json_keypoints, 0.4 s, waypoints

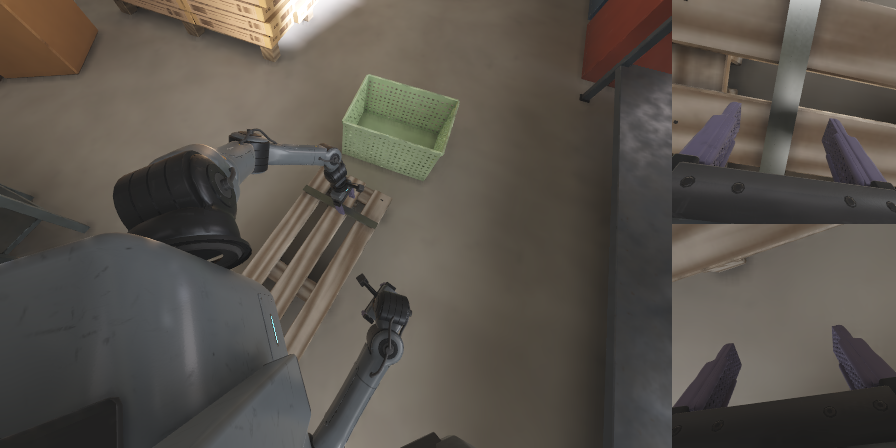R 312 45 343, 3 13 -99, 84 53 9, 94. L 381 467 198, 18 -22 -96, -77 -64 0, 84. Base. Camera 179 52 1125, 12 34 -93, 94 -34 0
{"right": {"points": [308.9, 29.5, 461.8, 264.3, 14.3, 337.6, 360.1, 75.1, 348.0]}, "left": {"points": [359.1, 493.6, 312.9, 340.5, 434.0, 198.0, 420.5, 500.5, 197.7]}, "base": [0.0, 0.0, 0.000]}

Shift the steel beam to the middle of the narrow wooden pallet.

{"right": {"points": [308.5, 29.7, 461.7, 263.8, 14.6, 337.5, 359.7, 75.4, 347.9]}, "left": {"points": [363.5, 486.8, 270.3, 344.7, 427.8, 155.1, 425.3, 493.5, 155.2]}, "base": [0.0, -0.1, 0.000]}
